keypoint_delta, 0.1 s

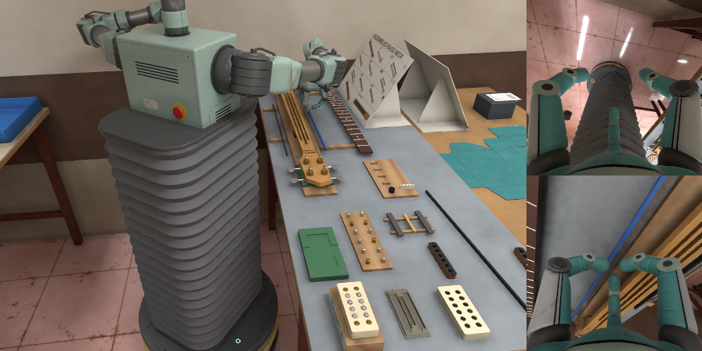R 174 668 1521, -5 100 0, -99 -5 -9, 17, tips 0 -17 133, 14 8 133, -14 8 133. L -355 521 1572, 1 100 0, 68 0 74, 80, tips 0 48 147, 42 -24 146, -41 -24 146. Base. Camera 709, -1 55 84, 100 2 0

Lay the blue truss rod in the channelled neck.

R500522499503499501494499500t500500500i500500500m499500500 L500500500497500496503500503t500500500i500500500m500500500 B500500500
